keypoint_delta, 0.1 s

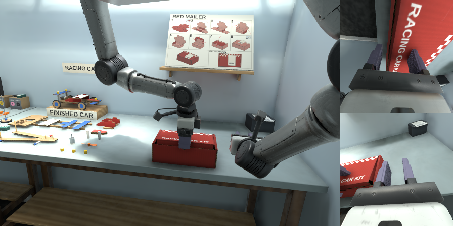R 255 267 643, 19 9 98, 98 3 -19, 30. L 66 299 689, 2 99 14, 15 -14 98, 62. Base. Camera 395, 1 28 96, 100 -4 0

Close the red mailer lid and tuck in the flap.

R500500500 L500512506497507482498497490
